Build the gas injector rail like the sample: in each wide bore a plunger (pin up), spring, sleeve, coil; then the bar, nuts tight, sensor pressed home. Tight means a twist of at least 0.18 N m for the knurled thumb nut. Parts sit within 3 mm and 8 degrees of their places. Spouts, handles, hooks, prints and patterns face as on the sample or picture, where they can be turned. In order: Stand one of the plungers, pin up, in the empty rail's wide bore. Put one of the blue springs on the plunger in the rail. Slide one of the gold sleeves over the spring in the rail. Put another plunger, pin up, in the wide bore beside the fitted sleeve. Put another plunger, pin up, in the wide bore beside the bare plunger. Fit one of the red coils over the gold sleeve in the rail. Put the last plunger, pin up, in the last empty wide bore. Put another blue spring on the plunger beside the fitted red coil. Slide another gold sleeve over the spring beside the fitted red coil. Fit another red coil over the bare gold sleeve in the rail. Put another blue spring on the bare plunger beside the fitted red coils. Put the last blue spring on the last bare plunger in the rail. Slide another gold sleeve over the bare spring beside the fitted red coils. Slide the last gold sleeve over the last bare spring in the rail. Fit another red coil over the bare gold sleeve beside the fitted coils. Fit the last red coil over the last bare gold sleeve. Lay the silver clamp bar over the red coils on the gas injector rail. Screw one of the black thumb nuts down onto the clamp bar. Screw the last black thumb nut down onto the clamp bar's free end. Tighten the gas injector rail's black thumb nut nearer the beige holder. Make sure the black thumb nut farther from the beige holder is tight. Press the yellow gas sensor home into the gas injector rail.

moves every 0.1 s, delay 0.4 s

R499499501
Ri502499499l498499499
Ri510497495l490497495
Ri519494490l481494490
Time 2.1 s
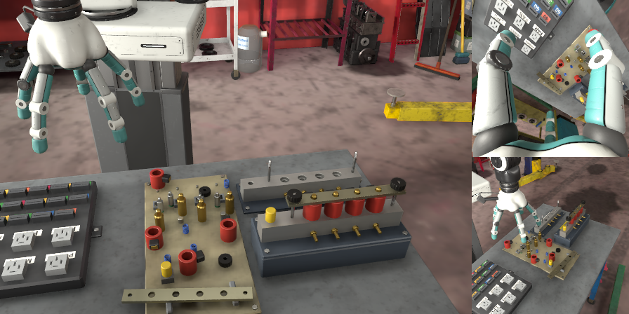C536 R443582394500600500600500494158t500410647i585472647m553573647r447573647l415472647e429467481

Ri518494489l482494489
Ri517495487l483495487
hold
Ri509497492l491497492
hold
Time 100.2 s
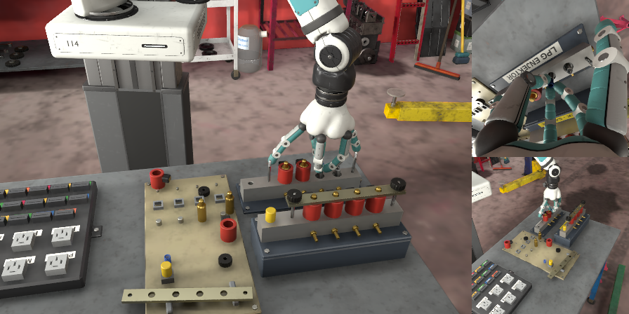C536 R546636436500600500525500403010t500487646i598468641m508511647r493511647l402468640e485499472

Ri511497492l491497494
R500498500i512496491l488496492
R500495500i509497493
R499487501i505498495m500499500l494498495
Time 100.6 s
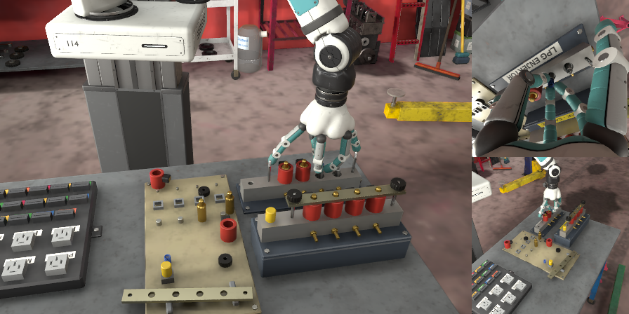C536 R546636436500600500525500403015t500484647i598468641m509513647r491512647l402468640e485499472

R498475501l497499497
R493466497500498500500i502499498
R484460490500493500500m499500499
R472461482500486500500
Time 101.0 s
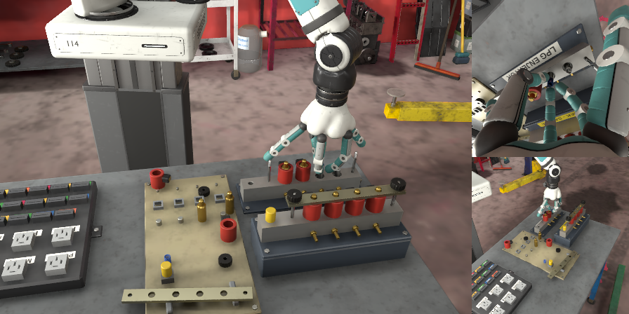C536 R546635436500600500525500403019t500483647i610464632m510514647r490514647l391465632e485498472

R459469474500479500500i502500498
R452481468500475500500
R449491465500473501500
R448497465500473501500i502499498
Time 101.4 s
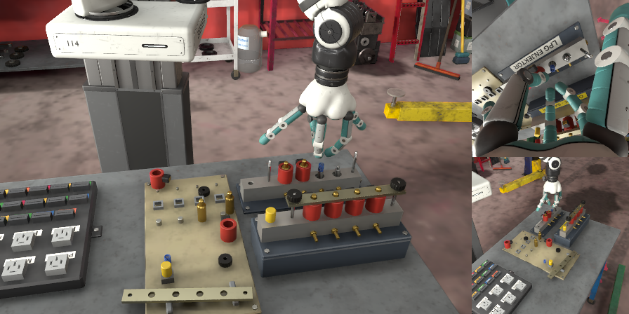C536 R545624435500600500527500404019t500483647i610464632m510514647r490514647l388464630e479491474

R447499465500473501500
R447501465499473500500
R448503465499472500500i501500499
R448510466499472501500
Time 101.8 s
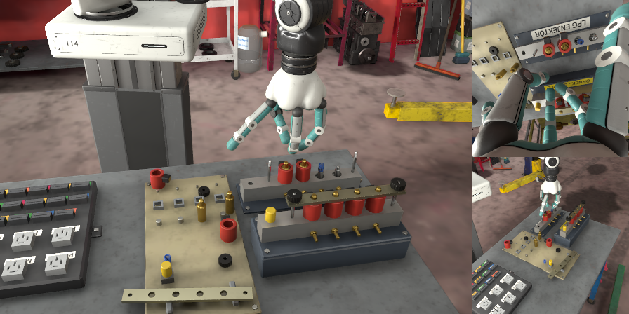C536 R528613422501600500556500417018t500483647i611464631m509514646r490514647l388464630e466483471

R448522466499473501500
R448533466500473501500
R449540466500473500500i502499498
R455542470499476500500
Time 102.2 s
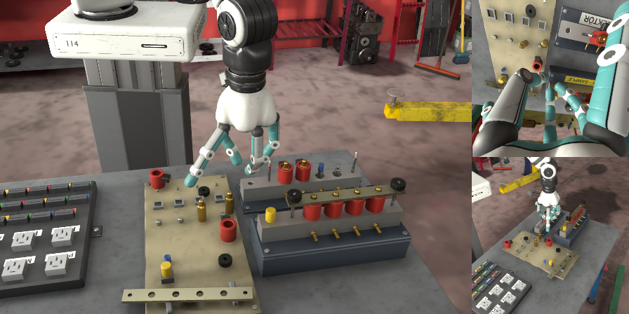C536 R503614405501600500587499450018t500483647i613463629m509514646r490514647l388464629e457482464

R465539478499482500500
R478529487499488501500
R489517495499494501500
R496507499
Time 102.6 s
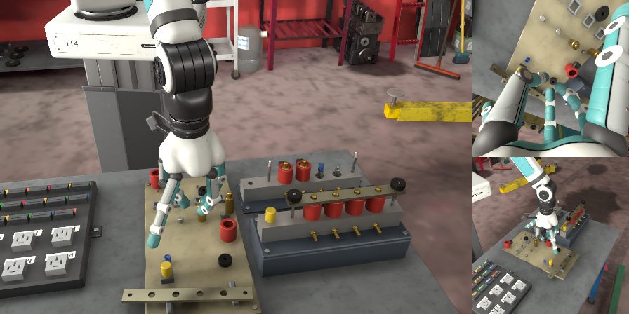C536 R481627389501600501599500488018t500483647i611464631m509514646r490514647l388464629e451489451

R499502501499500500500
hold
hold
R500505501
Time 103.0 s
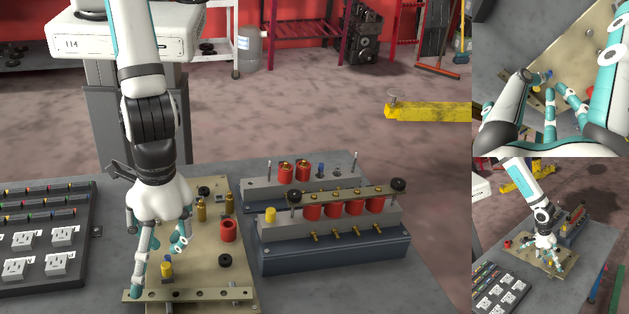C536 R471640382500600501600500508018t500483647i613463629m509514646r490514647l388464629e448497442

R500510501
R500511501
R500509501
R499508501
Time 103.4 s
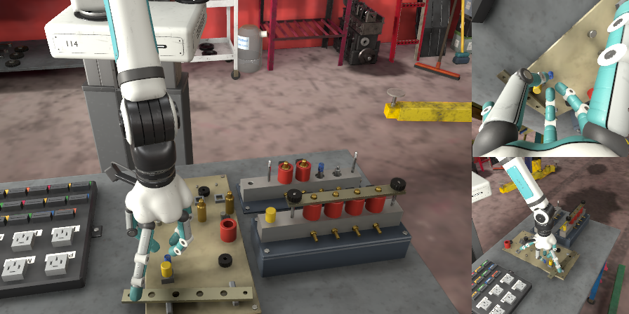C536 R471641382500600500600500508018t500483647i613463629m509514646r490514647l388464629e448498442

R499507501t500502500m500499500r502498499
R499505501t500505500m498496500r503495499
R499503501t500505500r503495500
Rt500505500m497496500r503496500
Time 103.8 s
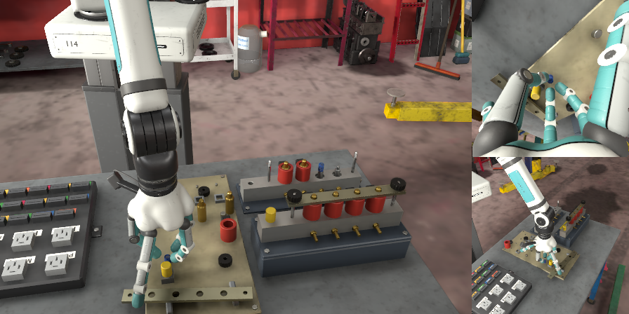C536 R471645382500600500600500508018t500483647i613463629m509514646r490514647l388464629e449501440

Rt500505500m497496500r503496500
Rt500502499i499500500m499499499r501498499
Rt500505497i497501502m497497497r503496497l503501503
Ri495502504l506502505
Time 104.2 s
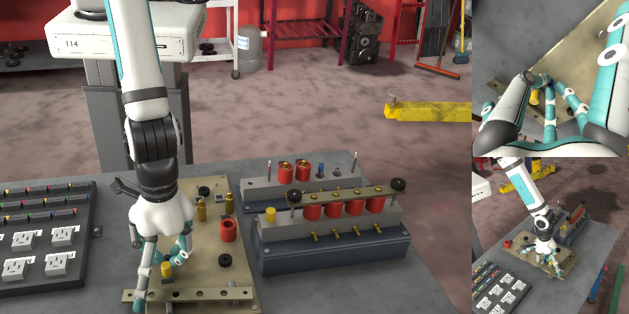C536 R471648382500600500600500508011t500487647i613463629m508511647r492511647l388464629e450503438

R500496501t500506497i496501503m497495498r504495497l506502505
R500492501i498501501l506502505
R500481502l506502505
R501471503500501500500i502499498m496496497l506502504
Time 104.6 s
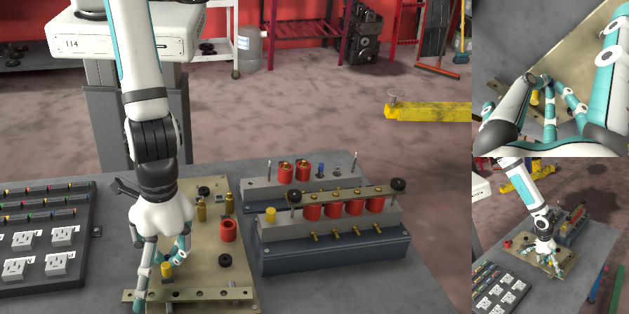C536 R471648382500600500600500508009t500488647i610464632m508510647r493509647l388464630e450503438

R509461507500505500500
R518458513500510500500l504501502
R532459521500516500500
R542464528500522500500
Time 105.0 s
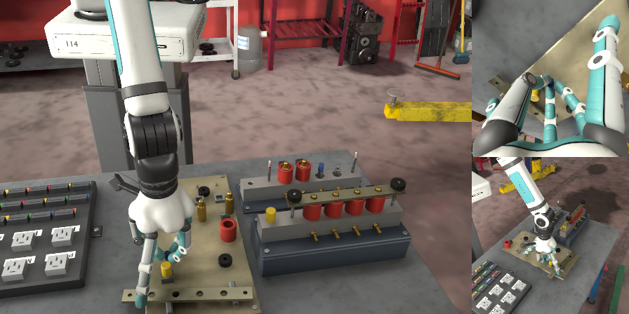C536 R471646382500600500600500508008t500488647i602467639m508510647r493509647l395466636e449500440

R549475532500525499500
R550486533500526499500
R550494533501527500500
R550498533501527500500
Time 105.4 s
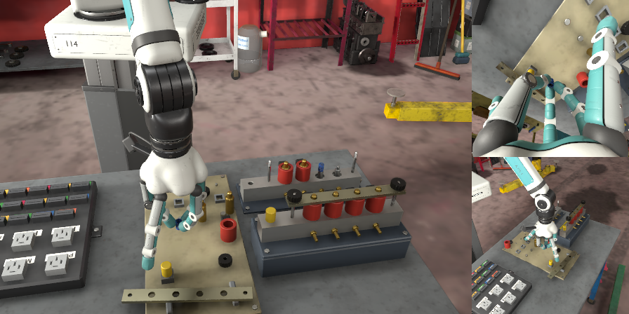C536 R479628387500600500600500493008t500488647i600467640m507510647r493509647l401468640e450490450

R550499533500527499500
R550499534500527499500
R550499534500527499500
R551499533500527499500
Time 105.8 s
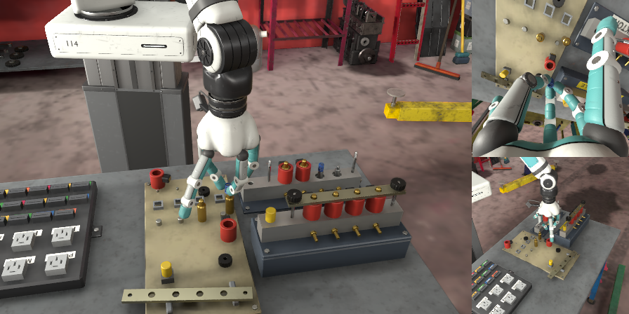C536 R498621399500600499592500461008t500488647i600467640m507510647r493509647l401468640e458485460

R550499533501527499500
R550500533501527499500
R549504532500526499500
R546510531500524499500
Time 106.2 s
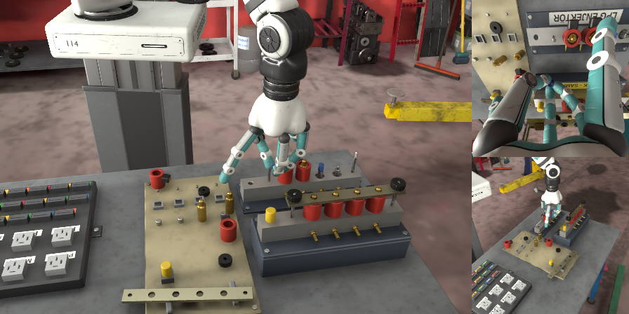C536 R522621416499600499566500425008t500488647i600467640m507510647r493509647l401468640e469487466

R535519524500519499500
R524524517500514499500
R512519509500508499500
R504510504
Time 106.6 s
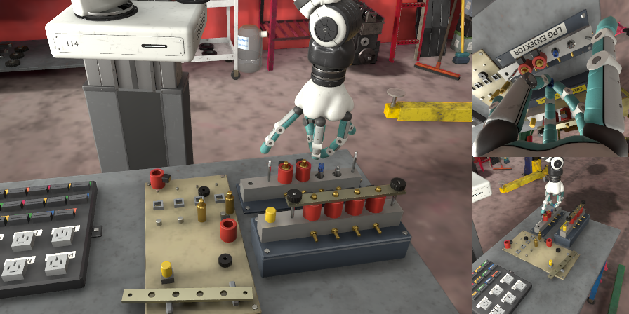C536 R544622430499600500532500405008t500488647i600467640m507510647r493509647l401468640e479492472

R499504500
hold
hold
hold
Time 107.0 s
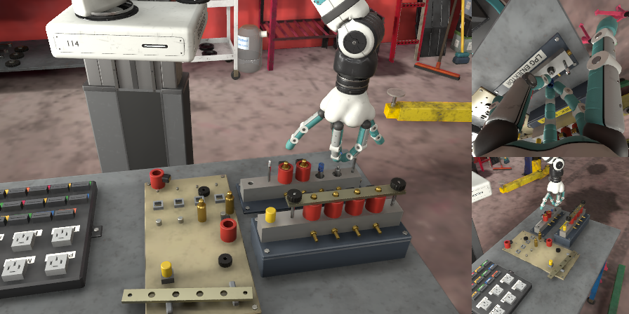C536 R556630437500600500511500401008t500488647i600467640m507510647r493509647l401468640e488500474

R499500501
R499501501
R499503501
R499504501t500505498i504499498m498496498r503497498l501500501
R499506501t500502499i501500499m499499499r501499499
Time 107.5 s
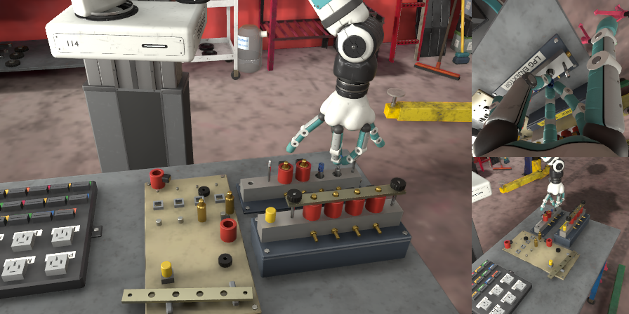C536 R556632437500600500511500401008t500488647i600467640m507510647r493509647l401468640e488501473

R499506501t500499500i499500500m500501500r500501500l500500499
R499504501i497501503m500501500l500500499
Rt500499500i498501502m500501500r499501500
Rm501501500l499500500
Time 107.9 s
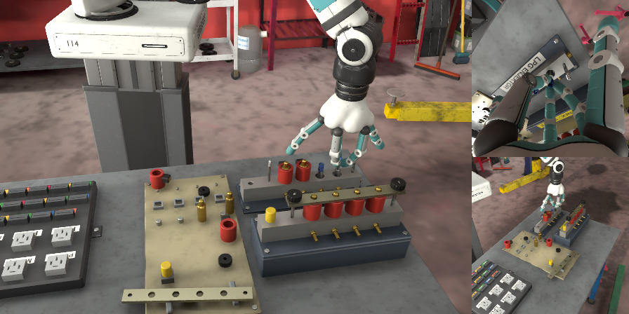C536 R556633437500600500511500401008t500488647i601467639m507510647r493509647l402468640e489502473

Rt500497500i498500501m502502500r498502500
Rt500495499i505498496m503504499r497504499l495499497
Rt500496499i509497493m501502499l492497495
Ri510497492r499502500l491497494
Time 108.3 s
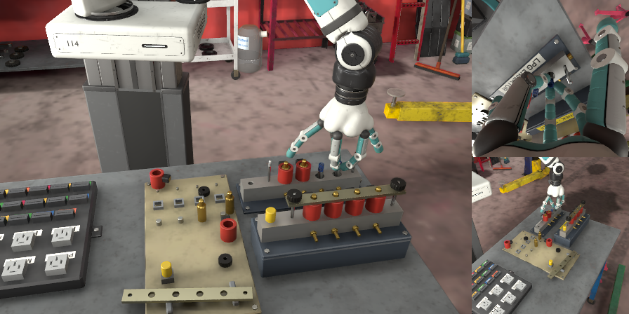C536 R556635437500600500511500401011t500487648i599467640m508511647r492510647l402468639e489503473

R499497501i509498493l492497494
R499495501i506498494m501501500r500501500l494498495
R497487500t500498500i504499496m502502500r499502500
R494478499
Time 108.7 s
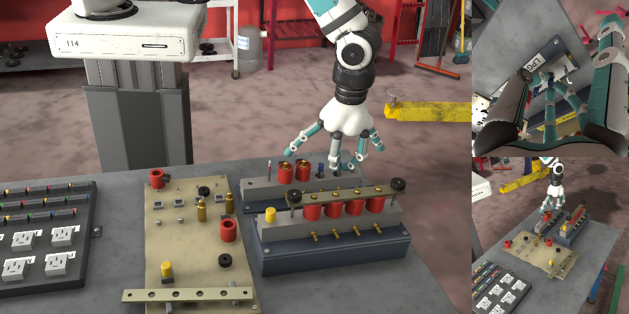C536 R556635438500600500511500401019t500482647i604466636m510514646r490514646l395466636e489503473

R486472496500501500500l499500499
R474470492500502500500
R461476488500503500500l499500499
R452485484500504500500i501500500
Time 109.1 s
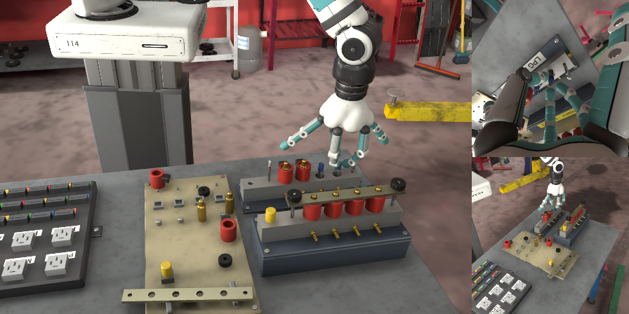C536 R555632437500600500511500401022t500481647i611464630m511515646r489515647l388464630e488501473

R447493482500505501500
R446497482500505501500
R446501482500504500500
R446504482500504500500
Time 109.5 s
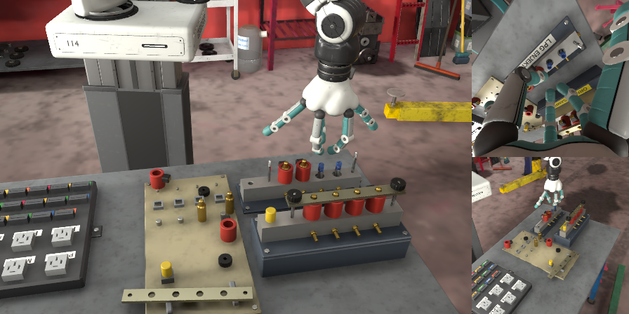C536 R543621433501600500507500400024t500480647i612464629m512516646r489516647l389464631e479491474

R447512482500504501500
R449521483500504501500
R458527487500503501500
R470528491500502500500
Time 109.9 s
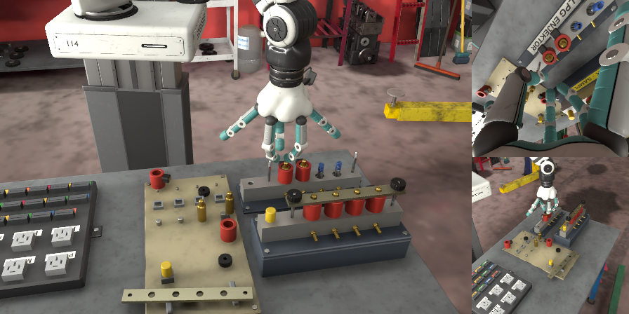C536 R520621424501600500501500400024t500480647i613463629m512516646r489516647l389464631e468484471

R483522496
R493513499499501500500
R498504501
R499501501
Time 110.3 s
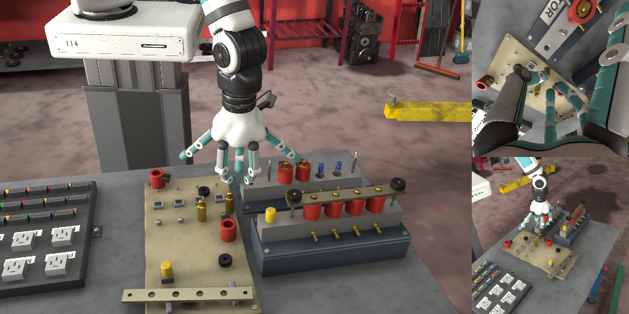C536 R501630418500600501496501400024t500480647i613464629m512516646r489516647l389464631e462484464

hold
hold
R499499501
R499504501
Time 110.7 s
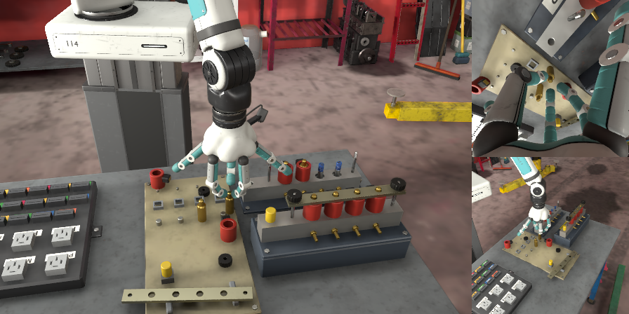C536 R498636417500600500494500400024t500480647i613464629m512516646r489516647l389464631e463487460

R499509501
R499511501
R499510501
R499508501500500500500
R499506501t500502500m499499500r501498500
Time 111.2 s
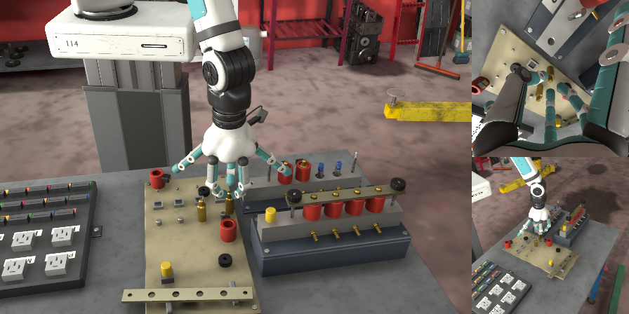C536 R498637416500600500494500400024t500480647i613464629m512516646r489516647l389464631e463488460

R499504501t500505500m497497500r503496500
R499503501t500505500r503495500
Rt500505500m497496500r503495500
Rt500505500m497496500r504495499
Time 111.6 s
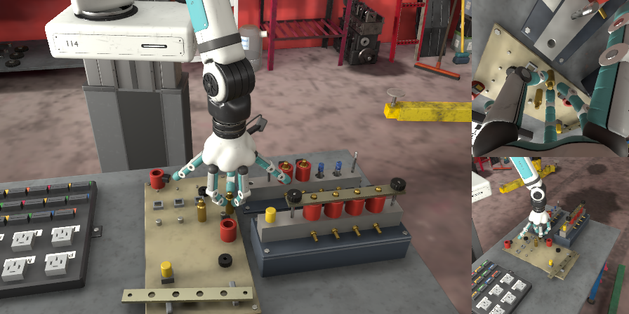C536 R498641416500600500494500400024t500480647i613464629m512516646r489516647l389464631e465491457

Rt500502499m500499499r502498498
Rt500505496i499500501m498497497r503496496l499500499
Rt500508494i495501504m496495495r505493495l503501502
R499496501t500509495i494502506m495494496l506502505
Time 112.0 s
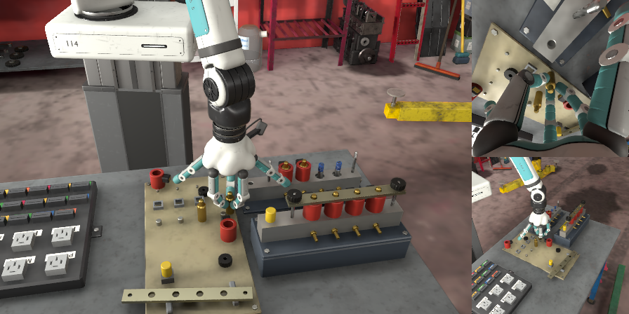C536 R498643416500600500494500400016t500485647i613464629m510513647r491512648l389464631e465492456

R499492501i494502505l506502505
R499482501i494502505l504501503
R500473502i494502505l502501502
R502464502i494502505l501500501
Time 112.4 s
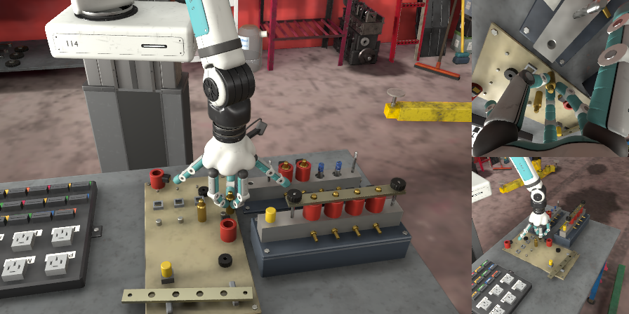C536 R498643416500600500494500400014t500486646i611464630m509513646r492512647l391465633e465492456

R506459504t500505497i494502504m497496498r503495497
R518457508500499500500i498501502
R532460514500498501500t500506497r504495497
R544468518500497501500t500507496i498501501m496495497r504494496
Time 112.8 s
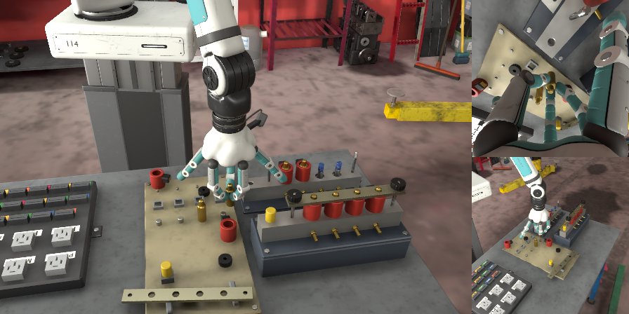C536 R498636416500600500494500400013t500486646i604466637m509513646r492512647l399468640e463488460

R551477520501497500500t500508496i498500501r505494496
R553488522501497499500i498501501
R553496522500497499500i497501502m496494496l500500499
R552505521500497500500i497501502r505493496
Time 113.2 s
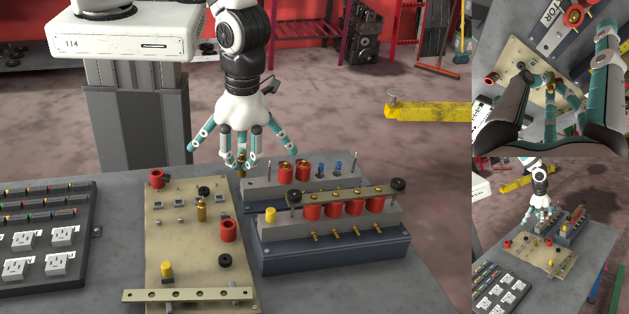C536 R506619420500600500496500400014t500486646i600468640m509513646r492511647l400468640e460480469

R548512520500497500500
R537519516500498499500
R524522510500498499500
R512518505
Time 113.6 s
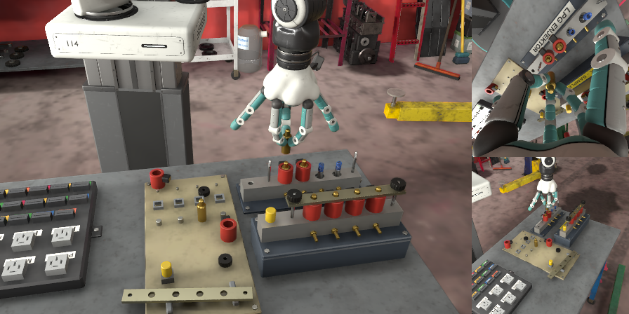C536 R529613429500600500500500400013t500486646i597469642m509512646r492511647l401468641e468482475

R503510502m496496498r504495497
R499503501t500506497m497497498r503496497
Ri501500499
Rr503495497
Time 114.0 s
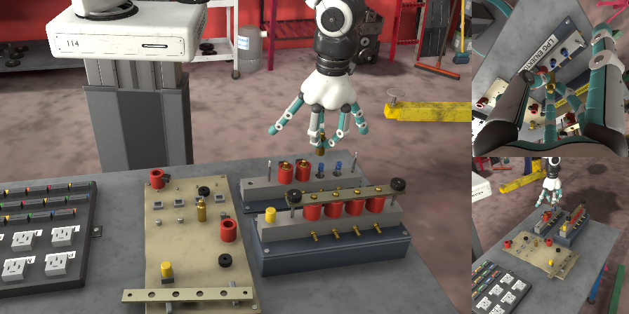C536 R544619435499600500503500400013t500486646i595469643m509512646r492511647l405469643e479491475

hold
R499500501i498500501l495498496
R499502501
R499504500
